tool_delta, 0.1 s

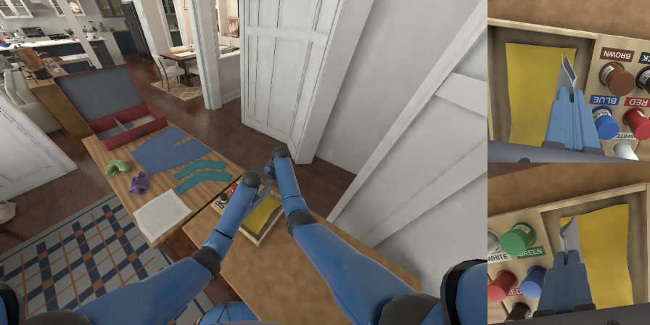R 140 709 576, -9 99 9, 73 13 -67, 2. L 5 711 427, -9 99 8, -73 -11 68, 2. Base. Camera 877, -1 69 72, 100 1 0

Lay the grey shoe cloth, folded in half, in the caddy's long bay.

R498493506500500500499 L502507504500500499499 B500500500
